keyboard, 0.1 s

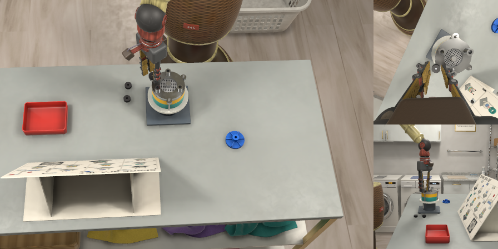R -41 1354 874, 0 100 0, 60 0 -80, 32. Base. Camera 1522, 5 89 46, 100 -5 0

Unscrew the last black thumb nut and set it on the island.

> e13 z5
